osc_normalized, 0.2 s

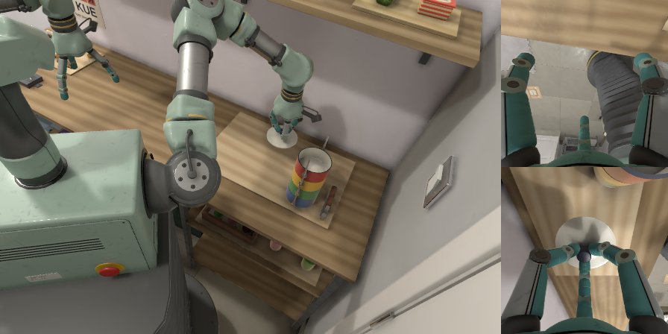R 359 -513 188, 7 -6 -100, -26 96 -7, 16, tips 0 -16 146, 13 8 146, -15 9 146. L 506 60 299, 0 0 -100, 0 -100 0, 142, tips 0 82 147, 71 -41 147, -71 -41 147. Base. Camera -298 -219 854, 61 -19 -77, -18 -98 10

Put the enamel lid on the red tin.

[-0.197, 0.116, 0.190, 0.000, 0.000, 0.000, 0.98, 0.000, 0.000, 0.000, 0.000, 0.000, 0.000, 0.000, 0.000, 0.000, 0.000, 0.000, 0.000, 0.000, 0.000, 0.000, -1.00, 0.000, 0.000, 0.000, 0.000, 0.000, 0.000, 0.000, 0.000, 0.000, 0.000, 0.000, 0.000]
